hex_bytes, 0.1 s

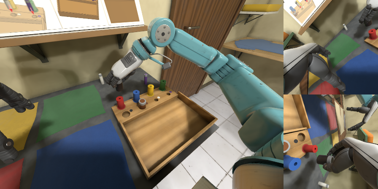R -91 223 323, -39 82 41, -73 0 -69, 26, tips 15 27 124, 21 68 125, 4 68 125. L -239 171 100, 0 100 0, 53 0 -85, 96, tips 15 12 123, 21 -106 124, 4 -106 125. Base. Head -32 42. Camera 358, 0 67 74, 100 0 0

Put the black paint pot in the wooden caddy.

8D086C7827CD823788E26800800800800800800800800800800800800800800800000800800800800800800800800800800800800800800
